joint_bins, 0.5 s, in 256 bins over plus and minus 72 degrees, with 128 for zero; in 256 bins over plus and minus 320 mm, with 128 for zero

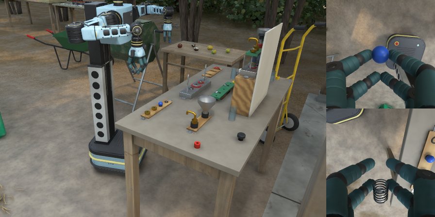R joints 102 110 -98 131 89 -94 37, 299 -417 1011, 1 0 -100, 97 -26 1, 15, tips 18 -16 131, 19 16 131, -19 15 131, -19 -15 131. L joints 105 92 -101 136 -88 93 -41, 326 318 1021, 0 0 -100, 8 -100 0, 20, tips 19 17 131, 19 -18 131, -19 -7 127, -19 7 127. Torso joints 737. Base. Camera 700 -1737 1481, -17 87 -46, 98 20 3

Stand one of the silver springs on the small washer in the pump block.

128 128 128 128 128 128 128 33 128 128 128 128 128 128 128 128 128 128 128 128 128 128 128 128 128 128 128 11 128 128 128 128 128 128 128 128 128 128 128 128 128 135 128 128
